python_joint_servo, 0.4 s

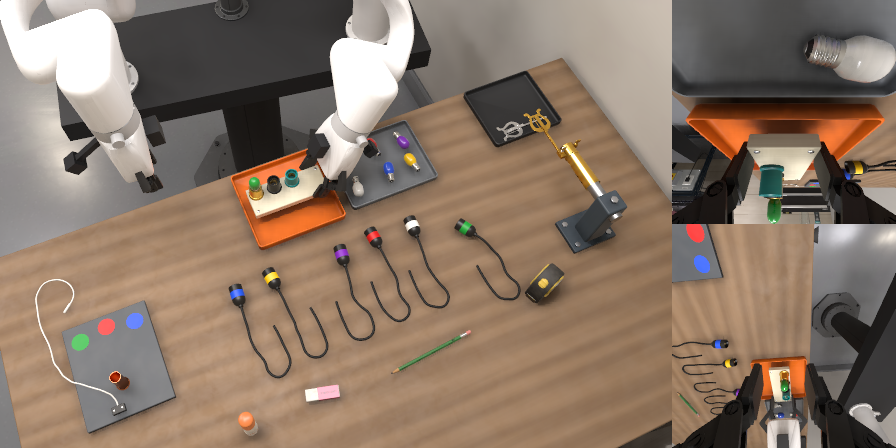R joints -13 2 22 101 4 77 94, 541 -240 230, -1 8 -100, -100 -6 1, 45. L joints -12 15 38 124 27 32 100, 525 64 53, 6 -45 -89, 99 14 0, 63. Camera 1182 -100 1195, -42 14 -90, 27 96 2
right.servo_j([-0.229, 0.035, 0.382, 1.766, 0.072, 1.345, 1.649])
right.gripper.move(0.045)
left.servo_j([-0.218, 0.263, 0.657, 2.171, 0.471, 0.559, 1.737])
left.gripper.move(0.063)

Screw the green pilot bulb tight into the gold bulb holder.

left.servo_j([-0.212, 0.306, 0.657, 2.194, 0.487, 0.492, 1.701])
left.gripper.move(0.053)
